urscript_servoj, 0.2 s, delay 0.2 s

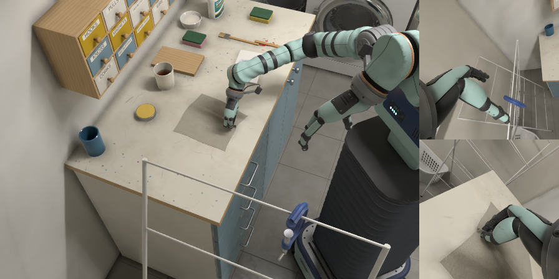R joints 8 55 -9 86 101 -68 -28, 432 -408 12, 2 2 -100, 74 67 3, 0, tips 13 33 103, 17 44 105, 3 42 104. L joints 130 56 -71 77 140 -125 95, 450 127 616, 0 0 -100, -100 0 0, 81, tips 13 10 103, 18 -89 104, 3 -89 105. Torso joints 372. Camera 808 527 1290, -17 -57 -80, -93 36 -5
servoj([0.1413, 0.9523, -0.1547, 1.4981, 1.7547, -1.1830, -0.4955]) # right
rq_move(255) # right
set_thumb([0.013, 0.033, 0.103]) # right
set_index([0.017, 0.044, 0.105]) # right
set_middle([0.003, 0.042, 0.104]) # right
servoj([2.2613, 0.9775, -1.2329, 1.3441, 2.4473, -2.1831, 1.6576]) # left
rq_move(0) # left
set_thumb([0.013, 0.010, 0.103]) # left
set_index([0.018, -0.089, 0.104]) # left
set_middle([0.003, -0.089, 0.105]) # left
set_torso([0.372])

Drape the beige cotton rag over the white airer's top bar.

servoj([0.1399, 0.9740, -0.1283, 1.5342, 1.7696, -1.2201, -0.4508]) # right
set_thumb([0.013, 0.035, 0.103]) # right
set_index([0.017, 0.040, 0.104]) # right
set_middle([0.004, 0.042, 0.104]) # right
servoj([2.2623, 0.9776, -1.2331, 1.3430, 2.4482, -2.1840, 1.6574]) # left
